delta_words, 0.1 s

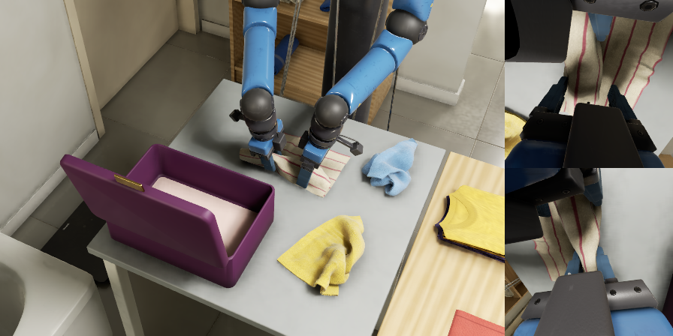R 48 1195 1118, 18 97 14, -44 20 -87, 29. L 141 1208 1093, -16 98 7, 45 0 89, 79. Base. Camera 1225, 0 74 67, 100 0 0

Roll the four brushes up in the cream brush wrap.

R right 0 tipaway 0 close 1 L up 1 close 3 B500500500
